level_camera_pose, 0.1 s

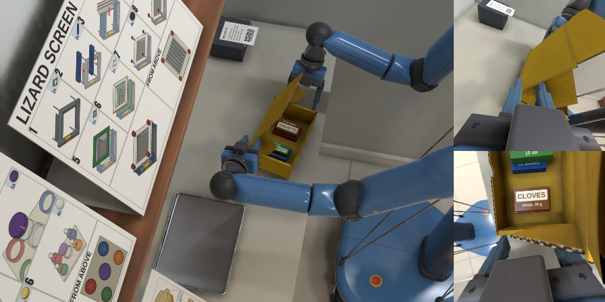R 179 1555 982, -18 88 -44, -95 -4 31, 75. L 23 1475 799, 33 48 81, 94 -18 -27, 27. Base. Camera 2506, -3 89 46, 100 3 0
R545889496482588456405496531075 L506869450533548581594482473027 B500500500

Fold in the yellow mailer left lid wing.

R544892493487588454404500527076 L507872453532550581595481474028
